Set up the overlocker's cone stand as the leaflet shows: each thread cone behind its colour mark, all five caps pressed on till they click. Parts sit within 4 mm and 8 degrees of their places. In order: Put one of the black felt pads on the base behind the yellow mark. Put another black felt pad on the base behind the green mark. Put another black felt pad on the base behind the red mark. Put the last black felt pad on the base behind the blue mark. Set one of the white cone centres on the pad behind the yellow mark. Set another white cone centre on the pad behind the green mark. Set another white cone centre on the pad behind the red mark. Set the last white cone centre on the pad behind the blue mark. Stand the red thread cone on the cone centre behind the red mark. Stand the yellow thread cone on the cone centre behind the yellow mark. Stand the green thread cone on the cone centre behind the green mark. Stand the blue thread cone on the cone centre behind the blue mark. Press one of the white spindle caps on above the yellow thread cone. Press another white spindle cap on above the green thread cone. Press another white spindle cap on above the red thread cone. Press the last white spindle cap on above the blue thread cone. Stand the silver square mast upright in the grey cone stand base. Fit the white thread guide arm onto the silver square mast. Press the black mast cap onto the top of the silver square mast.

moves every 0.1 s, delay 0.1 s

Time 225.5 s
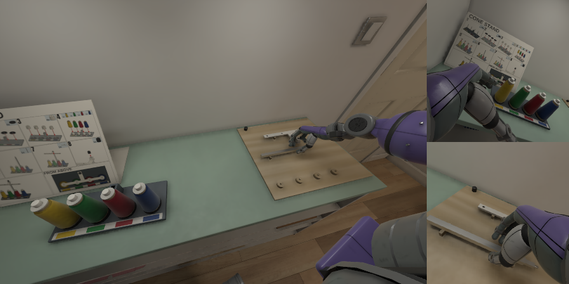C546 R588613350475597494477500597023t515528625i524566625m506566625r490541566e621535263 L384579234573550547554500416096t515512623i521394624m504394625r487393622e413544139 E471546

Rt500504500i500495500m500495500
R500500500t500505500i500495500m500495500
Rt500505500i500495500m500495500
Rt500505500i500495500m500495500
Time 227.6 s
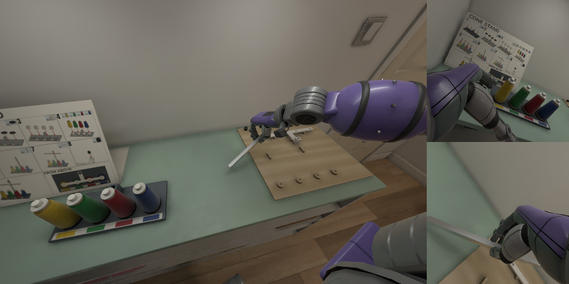C546 R540593344513599510441500581006t516536624i524558625m507558625r490542556e614532284 L384579234573550547554500416096t515512623i521394624m504394625r487393622e413544139 E471546

R445488489509486490500
R446487488510487490500e459496545
R447487486510487491500e453494542
R448487485511486492500e448493538
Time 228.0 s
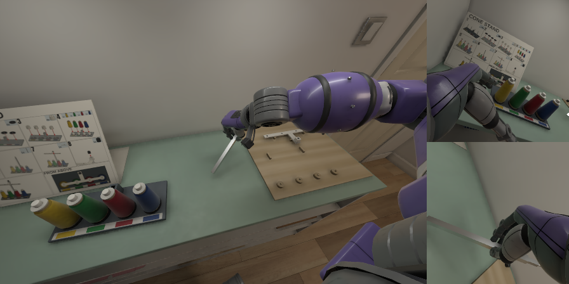C546 R517588341524593527426500567006t516536624i524558625m507558625r490542556e598532304 L384579234573550547554500416096t515512623i521394624m504394625r487393622e413544139 E471546

R448488483511486492500e444496534
R449487483512487493500e442495529
R449487482512487493500
R450489481512486494500
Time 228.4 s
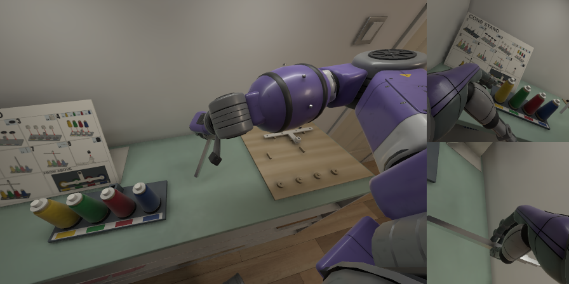C546 R495582334527584547414499551006t516536624i524558625m507558625r490542556e575529319 L384579234573550547554500416096t515512623i521394624m504394625r487393622e413544139 E471546

R451488480512486495500
R451488477513486495500e439493506
R450488477513487496500e439491501
R451488476513487497500e442492496
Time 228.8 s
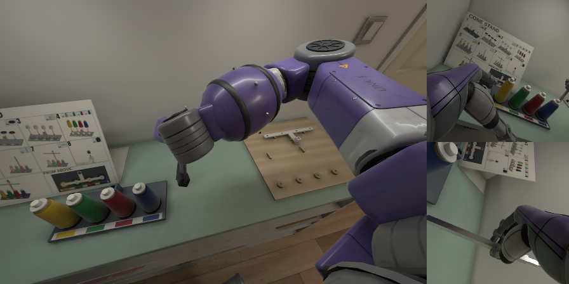C546 R473576327523571567405500532006t516536624i524558625m507558625r490542556e549527325 L384579234573550547554500416096t515512623i521394624m504394625r487393622e413544139 E471546

R454489476513487497500e448493493
R454488475514486498500e452492490
R454489475514486499500e452493485
R454490476513487499500e457494484
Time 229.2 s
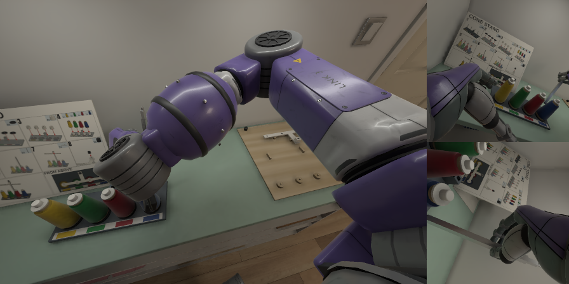C546 R451571317511554583401499513006t516536624i524558625m507558625r490542556e525523322 L384579234573550547554500416096t515512623i521394624m504394625r487393622e413544140 E471546

R453491475513486500500e460495482
R453493476514486501500e463497481
R457498477513487501500e467500481
R467504483509490501500
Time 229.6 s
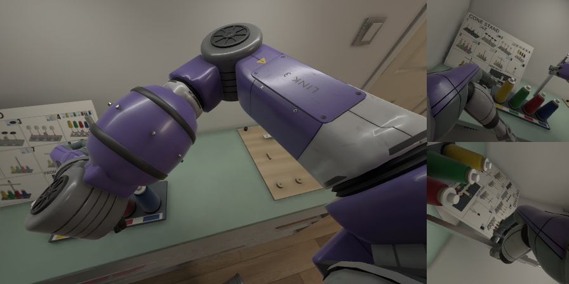C546 R430566307493536593400499493006t516536624i524557625m507558625r490542556e507521314 L384579234573550547554500416096t515512623i521394624m504394625r487393622e413544140 E471546

R479509489506493502500e486512492
R490509495503496501500e494512497
hold
hold
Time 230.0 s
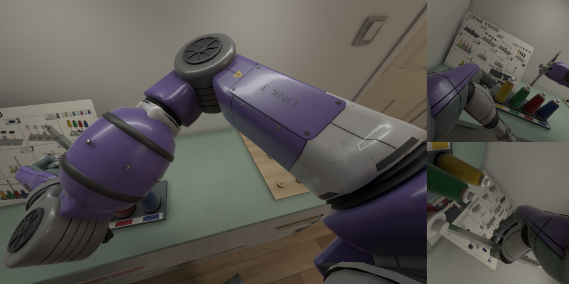C546 R420568301483526595402499482006t516536624i524557625m507558625r490542556e499524309 L385579234573550547554500416096t515512623i521394624m504394625r487393622e413543139 E471546

hold
hold
R500500500499498500500
hold
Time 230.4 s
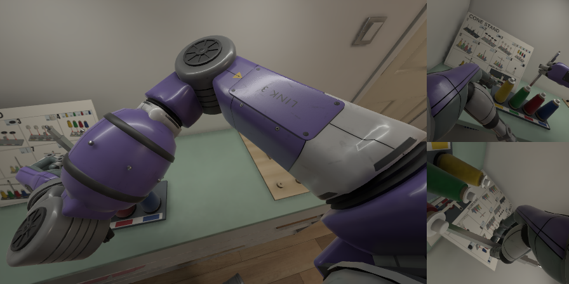C546 R420568301483526595402499482006t516536624i524557625m507558625r490542556e499525310 L384579234573550547554500416096t515512623i521394624m504394625r487393622e413544139 E471546

R500500500499499500500
R500501500
R500503500
R500505500
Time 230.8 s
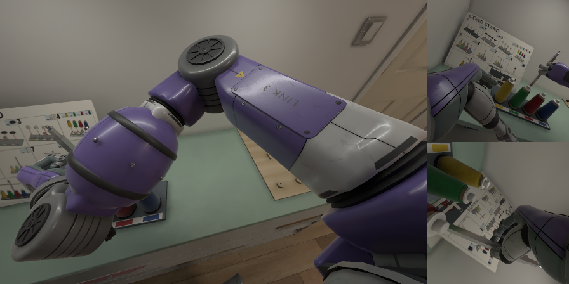C546 R420569301481527594402499480006t516536624i524557625m507558625r490542556e500525310 L384579234573550547554500416096t515512623i521394624m504394625r487393622e413544139 E471546

R500506500
R500506500
R500505500
R500505500e501508501
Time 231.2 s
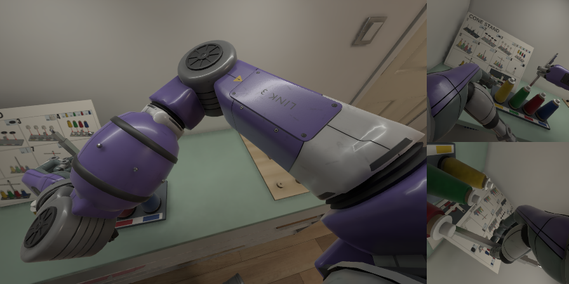C546 R419571301481527594402499480006t516536624i524557625m507558625r490542556e500526310 L384579234573550547554500416096t515512623i521394624m504394625r487393622e413544139 E471546

R500506499e502511502
R501506500e501509501
R500506500e501508501
R500505500e502509501
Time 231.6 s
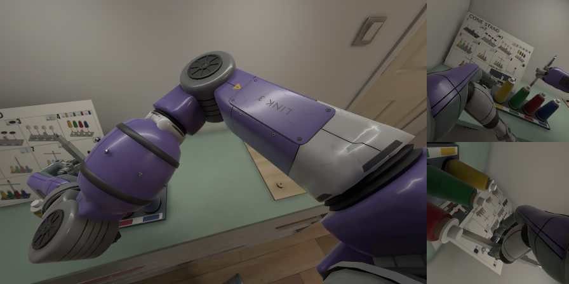C546 R420574301481527594402499480006t516536624i524558625m507558625r490542556e500530311 L384579234573550547554500416096t515512623i521394624m504394625r487393622e413544139 E471546

R500505500
R500506500t503520493m498490496r499501499
R500506500
R500506500
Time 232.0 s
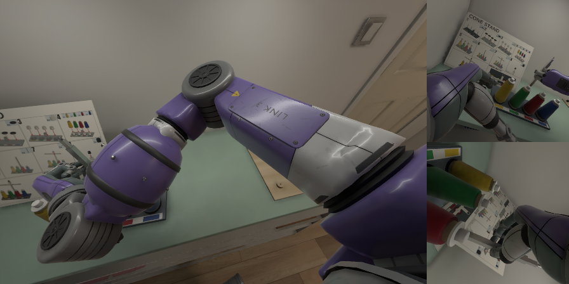C546 R419576301481527594402499480006t516536624i524558625m506558625r490543556e501533311 L384579234573550547554500416096t515512623i521394624m504394625r487393622e413544140 E471546

R500506500
R500505500
R500505500
R500505500
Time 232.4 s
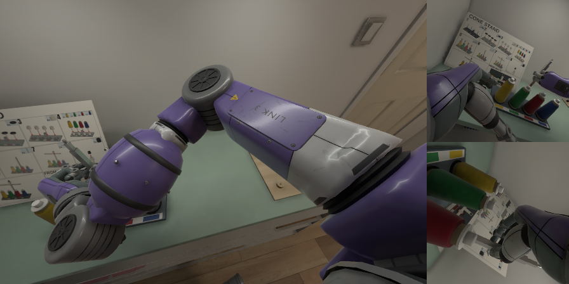C546 R420579301481527594402499480006t516536624i524557625m506558625r489543555e500535311 L384579234573550547554500416096t515512623i521394624m504394625r487393622e413544140 E471546

R500506500
R500506500
hold
R500501499
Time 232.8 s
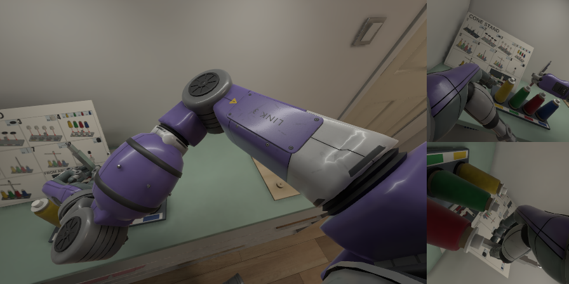C546 R419581302481527594402499480006t515536624i524557625m506558625r489543555e500537310 L384579234573550547554500416096t515512623i521394624m504394625r487393622e413544140 E471546

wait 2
Rt503516494i498492497m500492496
Rt501506498i499497499m500497499
Rt500499500i500501500m500501500
Rt500499500
Rt500499500i500502500m500502500
Rt500498500i500502500m500502500
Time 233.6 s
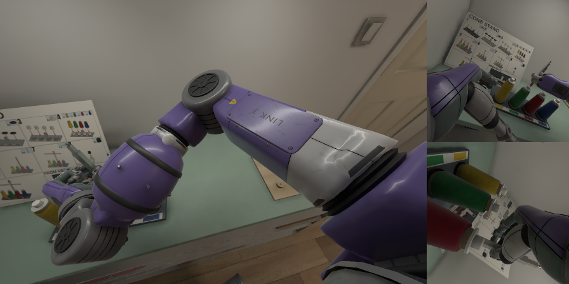C546 R419581301481527594402499480010t515534624i524559625m506559626r489543555e500537310 L384579234573550547554500416096t515512623i521394624m504394625r487393622e413544140 E471546

Rt501495500i500505500m500505500r500499501
Rt500490500i500510500m500510500r500499505
Rr501497506
Rt500495500r501498507
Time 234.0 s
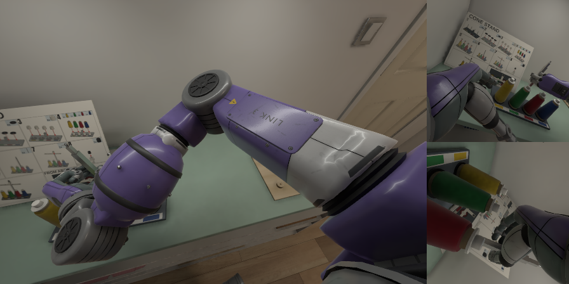C546 R419581301481527594402499480025t515526624i524567625m506567625r489542559e500537310 L384579234573550547554500416096t515512623i521394624m504394625r487393622e413544140 E471546

Rr500499505
Rm501501500r500500504
hold
R501495495e500503500
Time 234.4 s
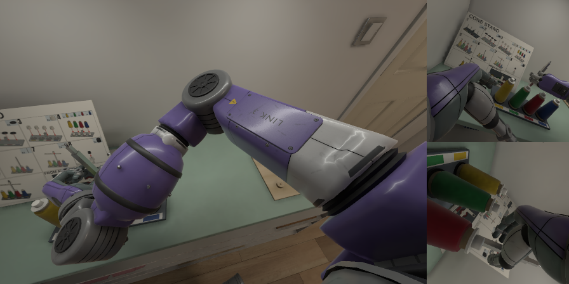C546 R419581301481527594402499480032t515523624i524570625m506570626r490540565e500537310 L384579234573550547554500416096t515512623i521394624m504394625r487393622e413544140 E471546

R503489489e501507500
R504483483e499506499
R504479479e497509497
R504482481e498513497
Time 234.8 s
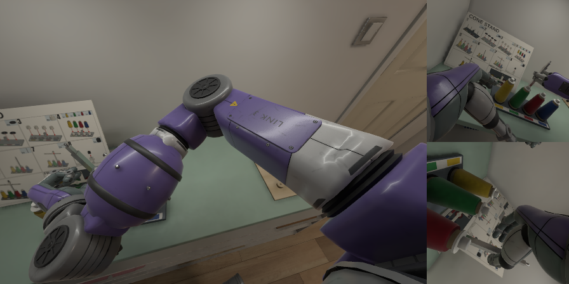C546 R420577297480527594402499480032t515523624i524570625m507571626r490540566e500539310 L384579234573550547554500416096t515512623i521394624m504394625r487393622e413544140 E471546

R503487487e499513497
R501492493e499510497
R500497497
hold
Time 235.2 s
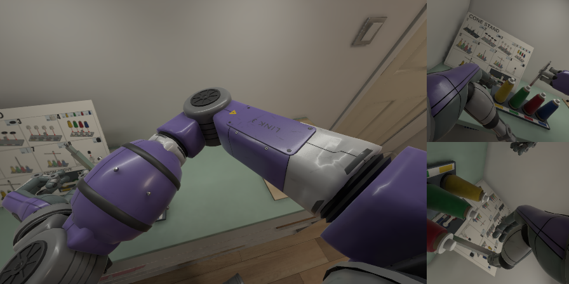C546 R422571291481527594402499480032t515523624i524570625m507571626r490540566e499544309 L384579234573550547554500416096t515512623i521394624m504394625r487393622e413544140 E471546

hold
hold
R500500501 B499501499
R500500502500499500500 L501500501 B498502498
R500500503 L502500502500499500500 B497504497
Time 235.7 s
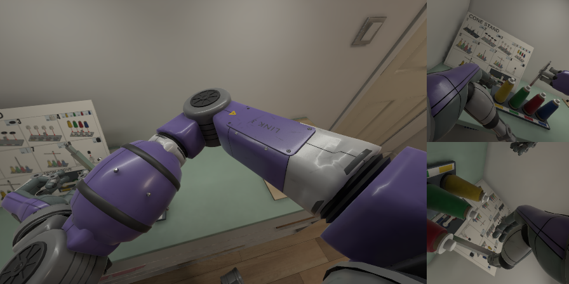C546 R422571291480527594402499480032t515523624i524570625m507571626r490540566e499544308 L384579234573550547554500416096t515512623i521394624m504394625r487393622e413544139 E471546

R500500504500499500500 L502500502 B496506496
R500500505500499500500 L502500503500499500500 B494508494
R500500505501498500500 L502500503500498500500 B493509493
R501500506 L504500503500498500500 B492510492
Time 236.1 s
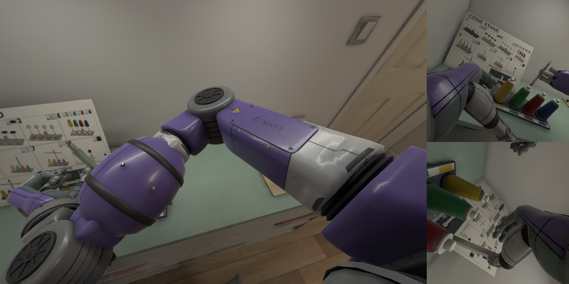C546 R422571293479527594402499478032t515523624i524570625m507571626r490540566e501544310 L385579236572550548556500417096t515512623i521394624m504394625r487393622e414544140 E471546

R501500507500498500500 L504500505500498500500 B492511491
R500500507 L504500505500498500500 B491511491
R500500508500498500500 L504500506500498500500 B490512490
R500500508500498500500 L504500505500498500500 B490512490
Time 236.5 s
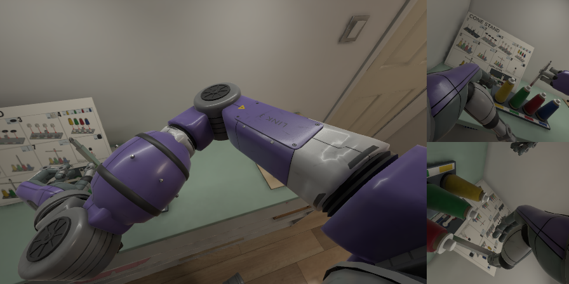C546 R422571296476527593403499476032t515523624i524570625m507571626r490540566e504543313 L387579238571550550558500419096t515512623i521394624m504394625r487393622e415543139 E471546

R500500508500498500500 L504500505500498500500 B491512490
R499500508500498500500 L504500506500498500500 B491512491
R500500508500498500500 L503500505500498500500 B491512491
R500500507500498500500 L503500504 B492511492
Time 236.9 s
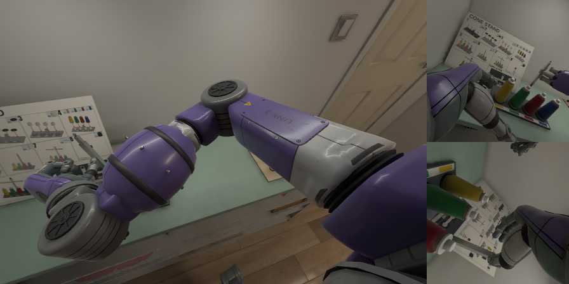C546 R422571299474527593404499473032t515523624i524570625m507571626r490540566e508542314 L389579240569550552560500420096t515512623i521394624m504394625r487393622e414543138 E471546

R500500506 L503500504500499500500 B493509492
R500500506500499500500 L503500505500498500500 B494508493
R500500505 L503500504 B494507494
R500500503500499500500 L502500502 B495505496
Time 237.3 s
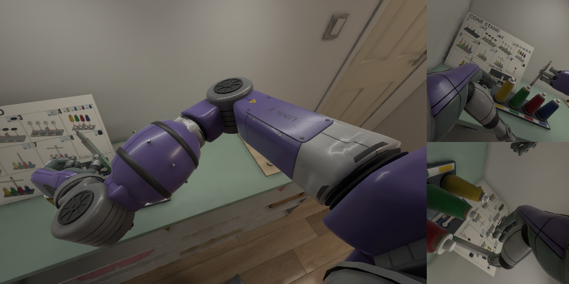C546 R422571302472527592404499471032t515523624i524570625m507571626r490540566e510541316 L390579242568550554562500422096t515512623i521394624m504394625r487393622e415542138 E471546

R500500502 B497503498
hold
hold
R500500501
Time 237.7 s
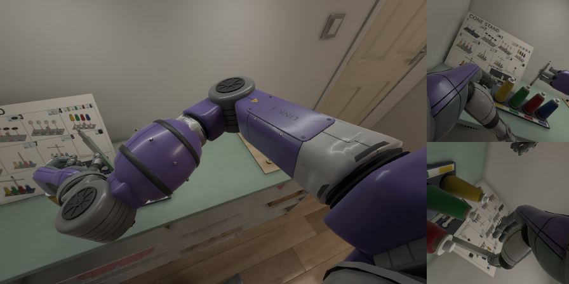C546 R422571303471526592405500470032t515523624i524570625m507571626r490540566e511541316 L390579243568550554562500422096t515512623i521394624m504394625r487393622e414542138 E471546

L500500500
hold
hold
R500498500
R502488501t500494500i500506500m500506500
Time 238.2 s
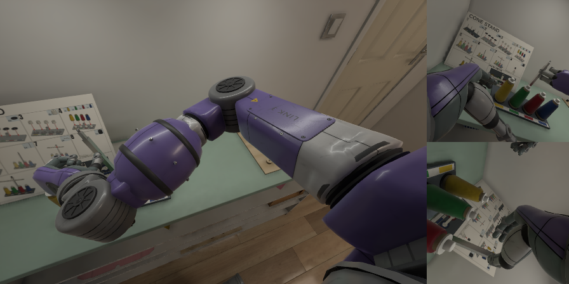C546 R422571303471527592405500470032t515523624i524570625m507571626r490540566e511541316 L390579243568550554562500422096t515512623i521394624m504394625r487393622e414542138 E471546

R505477503498502500500t500490500i500510500m500510500
R516470509495506498500
R528468516491509497500e518478509
R536478521489512498500e525484511
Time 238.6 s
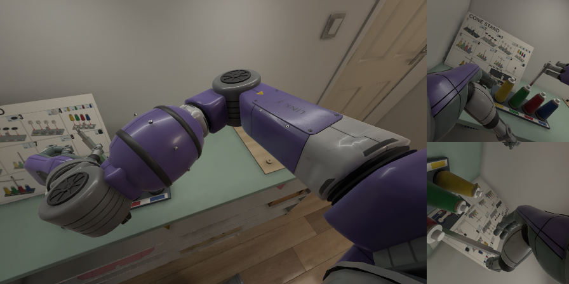C546 R425562305475530592403500474049t515515624i524579625m507579626r490540566e514537318 L390579243568550554562500422096t515512623i521394624m504394625r487393622e414542138 E471546

R539490522487513498500e528494510
R540499523487514498500e530500509
R540504524487514499500e533503508
R540508524487514500500e536505507
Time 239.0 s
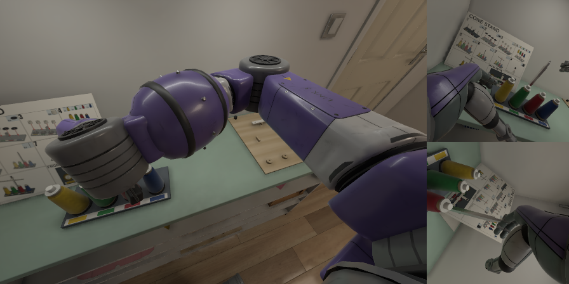C546 R442557314492547588400499492052t515513624i524580625m507581626r490540566e526533322 L390579243568550554562500422096t515512623i521394624m504394625r487393622e414542138 E471546

R541510525486514500500
R541510524487514500500
R541511524487515501500
R540511524488515502500
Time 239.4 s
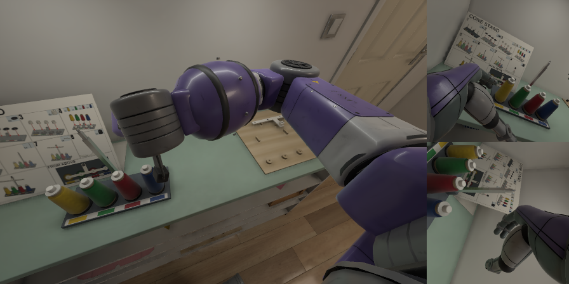C546 R460562324509564576401499512052t515513624i524580625m507581626r490540566e543536325 L390579243568550554562500422096t515512623i521394624m504394625r487393622e414542138 E471546

R539511524488515503500e540503496
R538510524489515503500e540501495
R537510522490515503500e536502493
R537510522491516504500e534503491
